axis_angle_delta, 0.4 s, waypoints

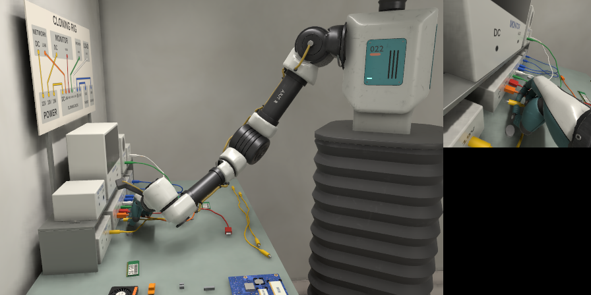R 270 -665 21, 10 -51 -86, -80 -55 24, 0, tips 18 35 107, 19 55 108, 7 45 62, -10 43 56, -22 42 51. Base. Camera 1030 65 470, -86 -46 -21, -47 88 0

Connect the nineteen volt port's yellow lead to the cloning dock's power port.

position: 0.2 -0.4 0.0; rotation: -0.22 0.18 -0.96 1.6; gripper: 0.0; thumb: 0.0 0.6 -0.3; index: 0.1 -0.5 -0.3; middle: 0.0 0.0 0.1; ring: 0.0 0.0 0.0; little: 0.0 0.0 0.0
base: 0.0 0.0 0.0
